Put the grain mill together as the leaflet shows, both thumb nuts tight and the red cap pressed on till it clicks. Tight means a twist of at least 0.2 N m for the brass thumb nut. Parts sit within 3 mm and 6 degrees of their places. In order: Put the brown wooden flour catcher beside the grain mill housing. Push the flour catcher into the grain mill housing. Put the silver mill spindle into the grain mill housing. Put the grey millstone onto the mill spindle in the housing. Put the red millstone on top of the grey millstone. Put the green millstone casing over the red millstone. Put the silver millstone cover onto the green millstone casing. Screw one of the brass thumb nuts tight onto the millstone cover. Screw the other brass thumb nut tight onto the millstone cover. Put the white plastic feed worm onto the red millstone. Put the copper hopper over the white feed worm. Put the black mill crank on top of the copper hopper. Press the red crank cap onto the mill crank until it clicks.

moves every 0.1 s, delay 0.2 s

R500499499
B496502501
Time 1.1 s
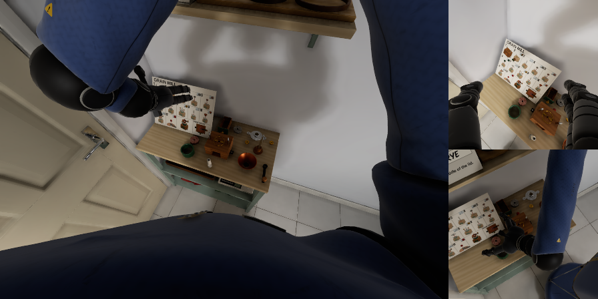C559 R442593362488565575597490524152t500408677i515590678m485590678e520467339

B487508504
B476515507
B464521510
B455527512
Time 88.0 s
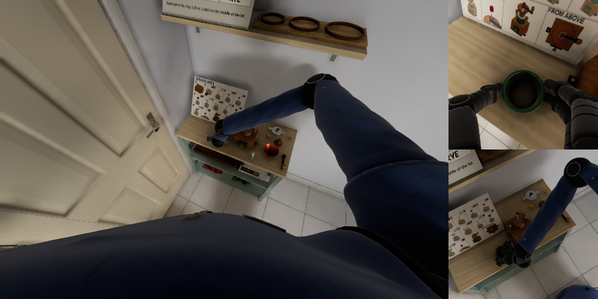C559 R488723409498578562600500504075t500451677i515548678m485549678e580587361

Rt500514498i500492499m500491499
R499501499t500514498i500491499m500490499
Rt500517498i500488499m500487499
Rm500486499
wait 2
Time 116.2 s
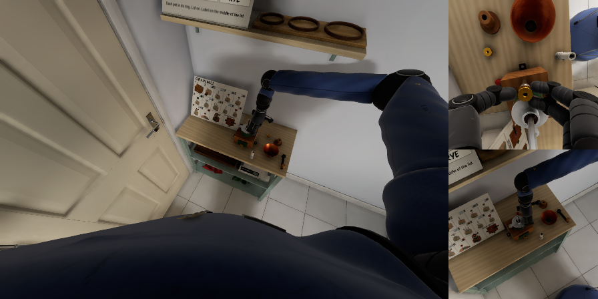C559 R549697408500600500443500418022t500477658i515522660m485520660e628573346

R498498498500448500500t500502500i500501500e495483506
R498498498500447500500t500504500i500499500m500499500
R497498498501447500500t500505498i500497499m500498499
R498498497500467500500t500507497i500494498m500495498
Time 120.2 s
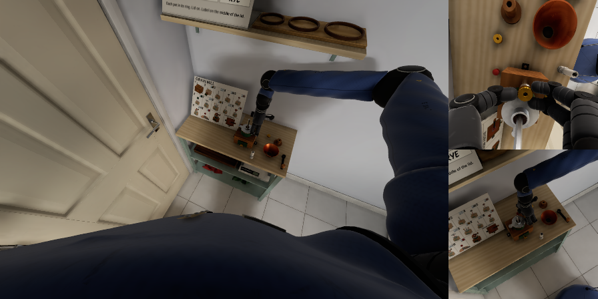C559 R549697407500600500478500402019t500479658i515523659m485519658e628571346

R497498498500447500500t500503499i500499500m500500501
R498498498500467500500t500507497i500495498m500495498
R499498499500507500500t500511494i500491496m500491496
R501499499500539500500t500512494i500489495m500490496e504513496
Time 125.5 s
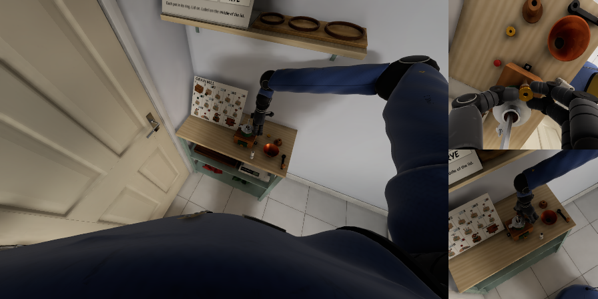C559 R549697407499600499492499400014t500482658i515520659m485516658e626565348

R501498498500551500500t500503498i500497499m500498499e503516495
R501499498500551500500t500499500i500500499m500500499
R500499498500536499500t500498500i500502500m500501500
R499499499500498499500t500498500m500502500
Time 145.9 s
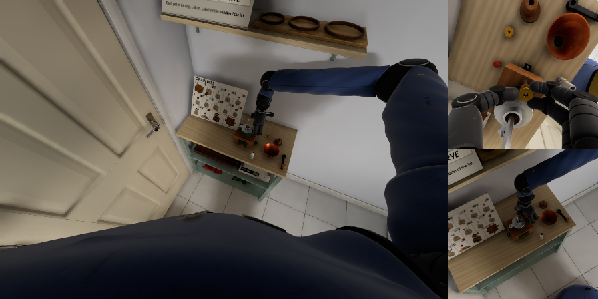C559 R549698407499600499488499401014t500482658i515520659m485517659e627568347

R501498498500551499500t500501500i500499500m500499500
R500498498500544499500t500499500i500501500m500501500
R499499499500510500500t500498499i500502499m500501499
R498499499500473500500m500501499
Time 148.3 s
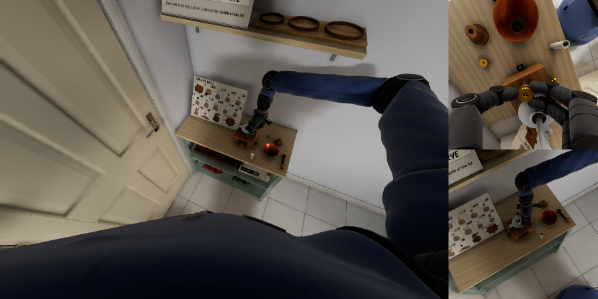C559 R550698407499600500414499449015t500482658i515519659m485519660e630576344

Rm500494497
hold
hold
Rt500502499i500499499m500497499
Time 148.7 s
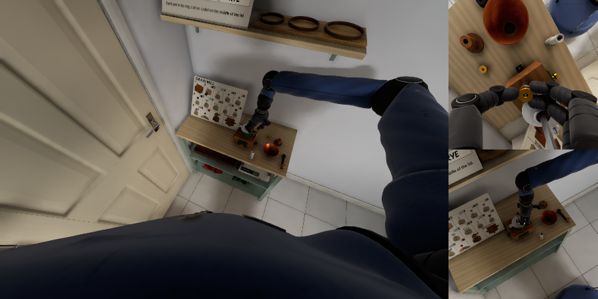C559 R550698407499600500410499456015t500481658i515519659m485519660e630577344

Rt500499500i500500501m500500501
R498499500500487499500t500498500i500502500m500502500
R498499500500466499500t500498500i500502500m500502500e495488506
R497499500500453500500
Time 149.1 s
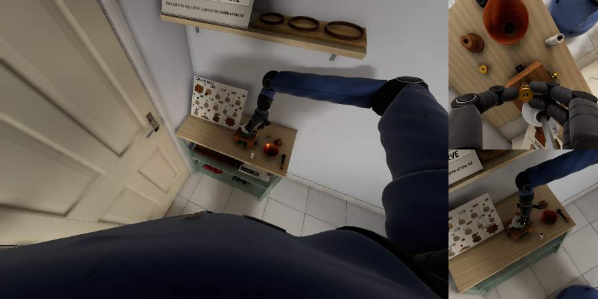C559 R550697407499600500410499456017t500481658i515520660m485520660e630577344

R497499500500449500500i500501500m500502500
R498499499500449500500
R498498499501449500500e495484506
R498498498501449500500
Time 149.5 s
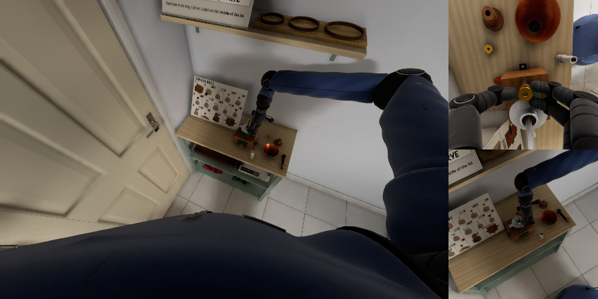C559 R549698407499600499450499413020t500479658i515522660m485521659e628572346

R498498498500448500500t500501500i500499500m500499500
R497499498500447500500t500503499i500497499m500498499
R497499498500463500500t500506497i500495498m500495498
R499498499500503500500t500510495i500491496m500492497e500500500
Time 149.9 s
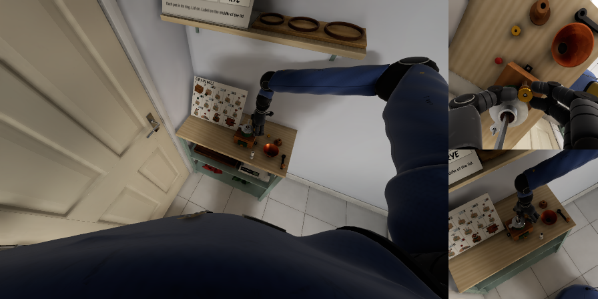C559 R549698407500600499522500403021t500479658i515522660m485522660e626565348

R500498499500537500500t500513493i500489495m500489496e503512497
R501498499500551500500m500491496
R500498499500552500500t500512494i500491496m500490496
R500498499500552500500t500511495i500493497m500491497
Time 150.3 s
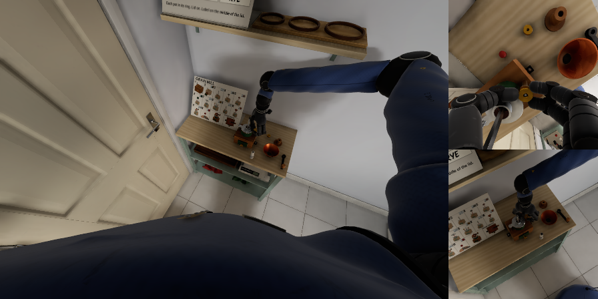C559 R549698407500600499529499404015t500482657i515519659m485519659e626564349

R500498499500551500500t500509496i500495498m500493497e503516495
R500498498500552499500t500506497i500496498m500496498
R500499498500552499500t500501499i500499499m500499499
R499499499500549500500t500499500i500501500m500500499
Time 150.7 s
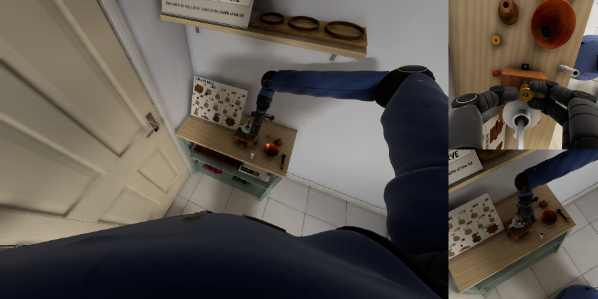C559 R549698407499600499456499410014t500482658i515519659m485518659e628571346

R498499500500518500500t500498499i500503500m500500499
R498499500500479500500t500499499i500502500e497493504
R497499501500455500500
R497498500501449499500
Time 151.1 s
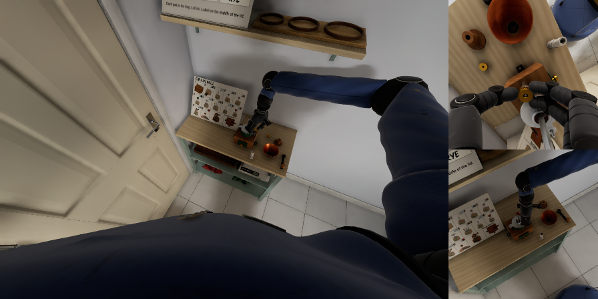C559 R550698407499600500415499448018t500480658i515519659m485521659e629577344

R497498499501449500500
R498498499500449500500m500499500e493485507
R498498499500449500500t500499501i500501501m500501501
R497498499500449500500t500501501
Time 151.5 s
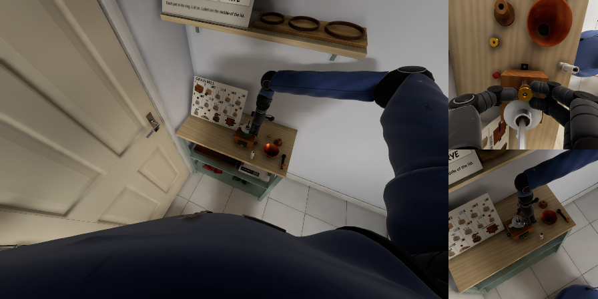C559 R549698407499600500468500405020t500479657i515521659m485521659e628570346

R497499498500448500500t500503500i500498500m500499500e491483508
R498499498500463500500t500507497i500495498m500495498
R499498499500502500500t500511494i500490496m500491496
R500499499500537500500t500513493i500489495m500490496
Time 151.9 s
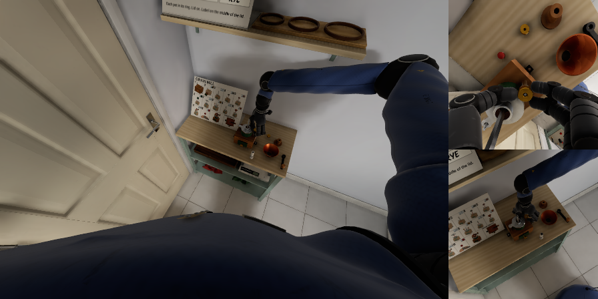C559 R548698407500600499541499409020t500480658i515522660m485521659e625563349

R501498499500551500500i500491496
R500498499500554500500t500511495i500492497
R500498498500554500500t500510495i500494498m500492497e505518494
R499498498500553500500i500496498
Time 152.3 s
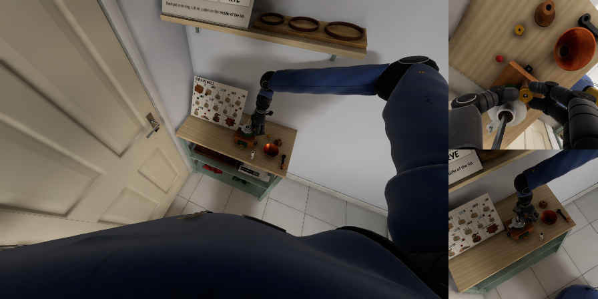C559 R549698407499600499511499401014t500482657i515518658m485519659e626566348

R498498499500552499500t500508496i500499499m500492497
R498499499500552499500t500507497i500501500
R497499500500550499500t500506497i500502501e500516496
R498499500500533500500m500492497
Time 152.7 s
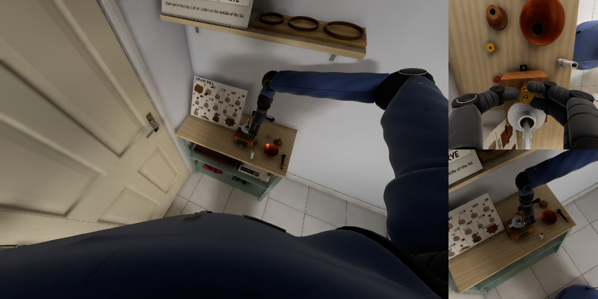C559 R550698407499600499441499420013t500483657i515515658m485522660e629573345

R497499500500514500500t500505497
R498499499500504499500i500497499m500495498
hold
hold
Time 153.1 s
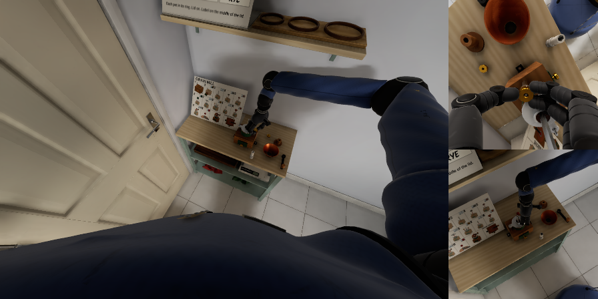C559 R550698407499600500411499455015t500482657i515519659m485520659e630577344

Rt500505498m500496498
R498499499500497500500t500502499i500499499m500498499
R498499500500479500500t500499500i500501500m500501500
R497499500501460500500t500498500i500502500m500502500
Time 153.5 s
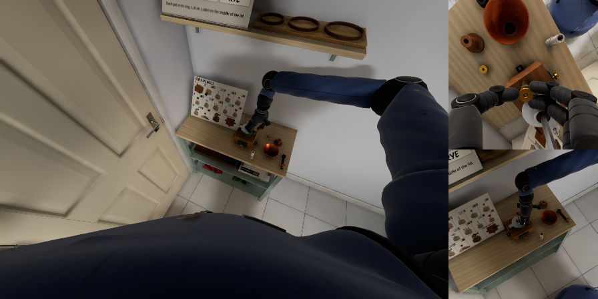C559 R550698407499600500410499456015t500482657i515519659m485519659e629577344

R497499500501451500500i500502500e495485507
R498498500500449500500
R498498500500457500500t500500501i500501501m500497502
R499498499500478500500m500496501
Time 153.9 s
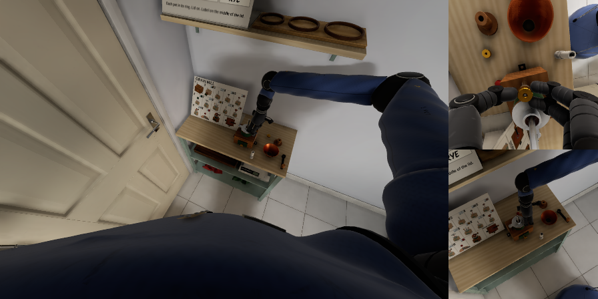C559 R549698407499600500440499420019t500479658i515522659m485520659e628573345

Rm500500501
Rt500506497i500495498m500498498
R500499499500507500500t500511494i500492496m500494496
R500499499500522500500t500508496i500494497m500495497
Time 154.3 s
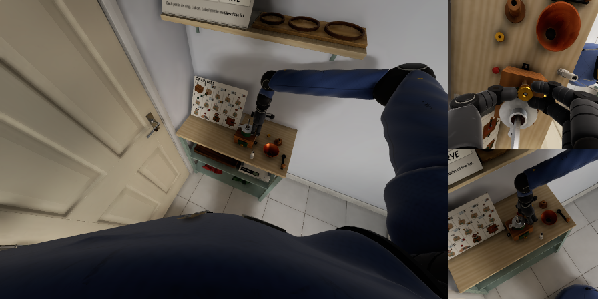C559 R549698407499600499475499403020t500479659i515523660m485519660e628569347

R500499499500535500500t500508496i500494497m500493497
R500498498500540499500t500509495i500493497m500492496
R500498498500540499500t500511495i500492497m500491496e502511496
R499498498501540500500t500512493i500491496m500489495
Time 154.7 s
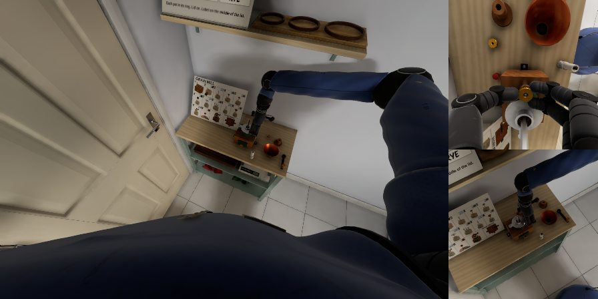C559 R549698407499600499449499414015t500482657i515520659m485519659e628572345

R499498499501533500500t500514492m500486494
R498498500500517500500t500514491i500493496m500484492
Rt500516491i500492497m500481492
R497498502500501499500i500493497
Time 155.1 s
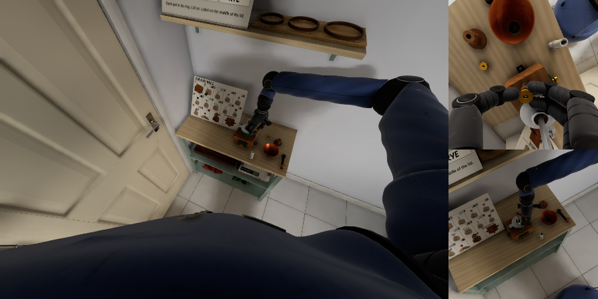C559 R550698407499600500412499452013t500482657i515516658m485521660e630577344

hold
hold
R497498502500500500500t500509495i500496498m500489496
Rt500501500i500499500m500498500
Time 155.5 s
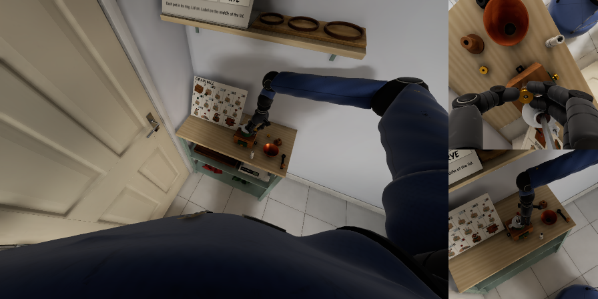C559 R550698407499600500410499456013t500483657i515514658m485521660e630577344

Rt500499500i500501500m500501500
Rt500498500i500503500m500502500
Rt500498499
R497499502500496499500m500501500
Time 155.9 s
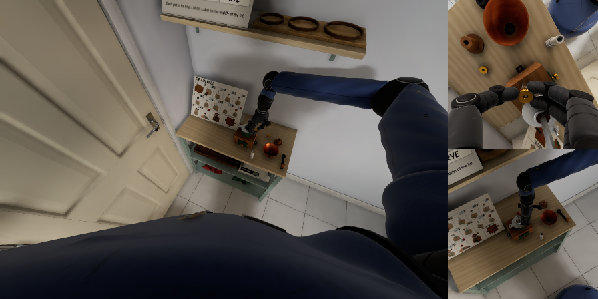C559 R550698407499600500410499456016t500481658i515516659m485523660e630578344

R497499501500479499500i500500499m500501500
R497498501500460500500e496486506
R497498501500450500500m500502501
R497498501500447500500i500498499m500502501
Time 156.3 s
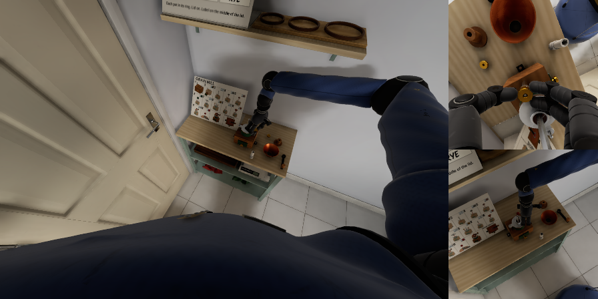C559 R550698407499600500420500440020t500479657i515519659m485523659e630577344

R498499500500457500500t500499502i500501501m500496501
R499499500500478500500t500499501
Rm500495500
Rm500494499
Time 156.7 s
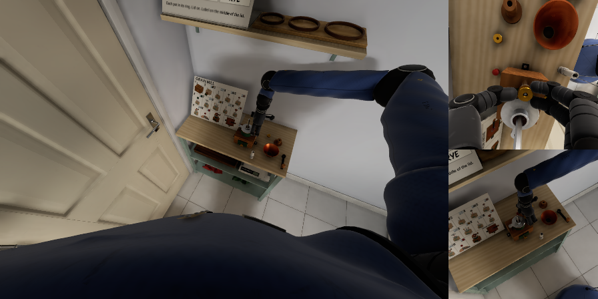C559 R549698407499600500474499404021t500478658i515521660m485523660e628570347

R499498499500507500500
R499498499500522499500t500502499i500498499m500498499
R499498499500535499500t500509496i500492497m500492496
R499499500501540500500t500515492i500487494m500486493e502512496
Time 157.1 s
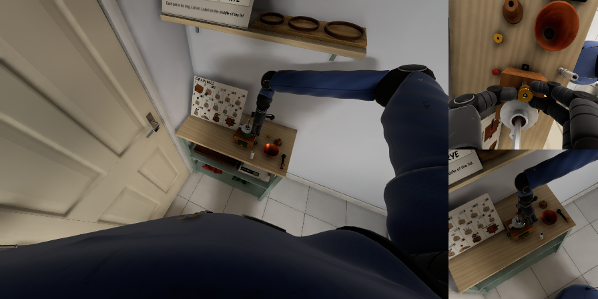C559 R549698407499600499468499405020t500478658i515521660m485520661e628570347

R498499501501541500500t500517491i500487494m500483491
R496498502500542500500m500481491
R495499505500535500500t500514492m500478490
R494499508501521500500i500498500
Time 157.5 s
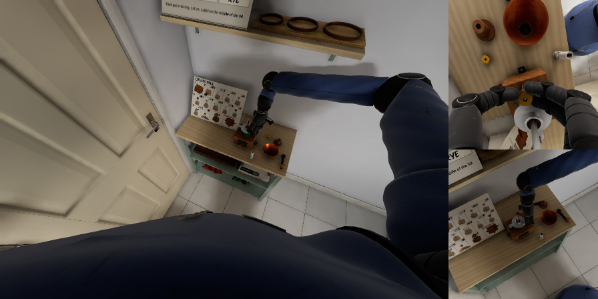C559 R550698406499600499424499435011t500484656i515509654m485525662e629575345

Rt500512494m500476489
Ri500498500m500475489
hold
Rt500506497i500499500m500485495
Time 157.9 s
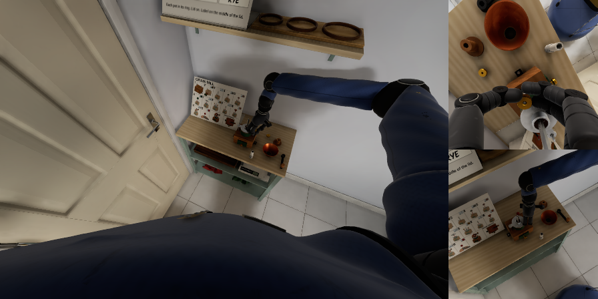C558 R551698406498600499412498453006t500488654i515506654m485526662e631578344

Rt500500499i500501501m500498500
Rt500498500i500503500m500501500
Rt500497500i500504500m500502500
Rt500496501i500505500m500503500
R491497512m500503501
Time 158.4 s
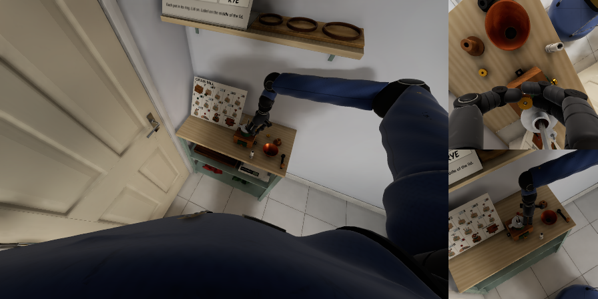C558 R551698406498600499412498453008t500486654i515506654m485527661e631578344

Rt500498500m500504501
Rm500504502
Rm500505502
Rm500505503
hold
Rm500506503
hold
Rm500507504
hold
R492497509t500492502i500512503m500513503
R495497504t500490503i500514504m500513502
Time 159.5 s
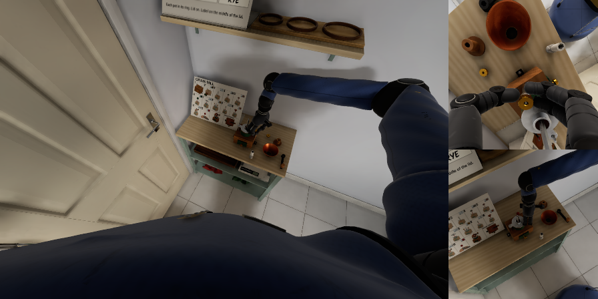C558 R551699406499600499412499453014t500483655i515511654m485528661e630578344

R496497501t500491503i500513505
Rt500495502i500508503m500512501
Ri500504502
Rm500512502
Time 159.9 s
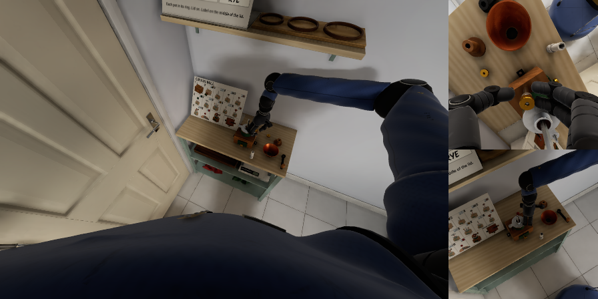C559 R552699404499600499411499454032t500473658i515524658m485531661e632578342

Ri500501501
hold
Rt500499500m500509501
R495496502t500503500i500497500m500496500e498495503
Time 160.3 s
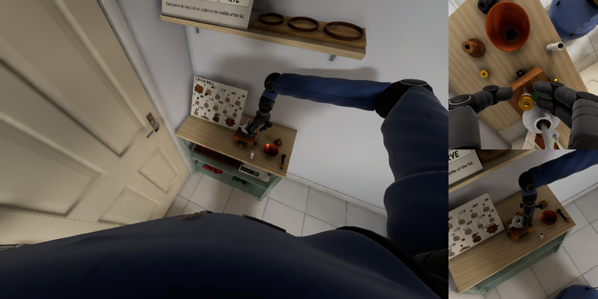C559 R552698404499600500411499455036t500472658i515527660m485535661e632578342

R495494502t500501500i500499500m500499500e498491504
R493493505501495500500t500506498i500495498m500494498e493483509
R489493512501481500500t500511495i500491496m500490496e487480513
R487495514501467500500t500517492i500486494m500485494e484483514
